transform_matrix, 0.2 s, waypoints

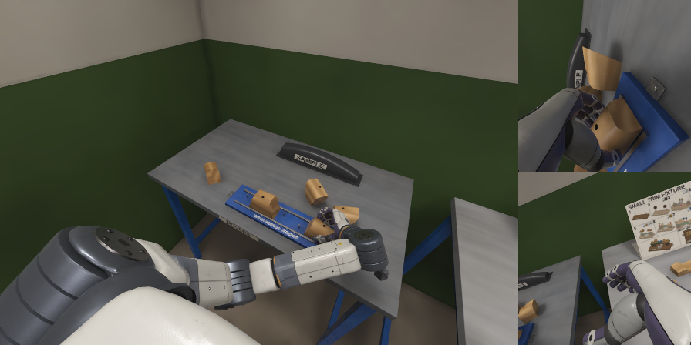R 469 -357 1129, 28 77 -57, 94 -34 0, 82, tips 15 -1 125, 21 95 126, 4 95 125, -12 96 122, -28 96 106. L 540 114 930, -6 66 -75, -100 -5 3, 51, tips 15 -13 125, 21 -79 125, 3 -79 126, -12 -77 122, -27 -74 109. Base. Camera 116 50 1534, 59 45 -68, 60 -80 0
right matrix: 0.198 0.940 0.278 0.469 0.537 -0.341 0.771 -0.357 0.820 -0.004 -0.573 1.129; gripper: 0.082; thumb: 0.015 -0.001 0.125; index: 0.021 0.095 0.126; middle: 0.004 0.095 0.125; ring: -0.012 0.096 0.122; little: -0.028 0.096 0.106
left matrix: 0.021 -0.998 -0.056 0.540 -0.751 -0.052 0.658 0.114 -0.660 0.028 -0.751 0.930; gripper: 0.051; thumb: 0.015 -0.013 0.125; index: 0.021 -0.079 0.125; middle: 0.003 -0.079 0.126; ring: -0.012 -0.077 0.122; little: -0.027 -0.074 0.109
base: 0.000 0.000 0.000

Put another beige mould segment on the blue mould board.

right ring: -0.013 0.096 0.122; little: -0.028 0.097 0.106
left matrix: 0.021 -0.998 -0.054 0.540 -0.751 -0.052 0.658 0.114 -0.660 0.027 -0.751 0.925; gripper: 0.036; thumb: 0.014 -0.033 0.122; index: 0.021 -0.069 0.124; middle: 0.003 -0.071 0.124; ring: -0.012 -0.074 0.121; little: -0.027 -0.075 0.109
